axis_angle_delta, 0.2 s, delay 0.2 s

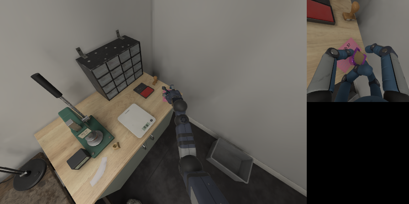R 445 -519 203, 53 -62 -57, -76 -65 0, 32, tips 0 -24 146, 36 0 147, 0 24 149, 21 0 94. Base. Head -52 56. Camera 244 -56 807, 35 -44 -83, -79 -62 0

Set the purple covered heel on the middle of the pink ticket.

position: 2.5 -1.4 -4.1; rotation: 0.63 0.45 0.63 0.9; gripper: 1.8; thumb: 0.0 1.1 -0.5; index: 0.0 0.0 0.0; middle: 0.0 -1.5 -0.6
base: 0.0 0.0 0.0
head: -0.1 0.1
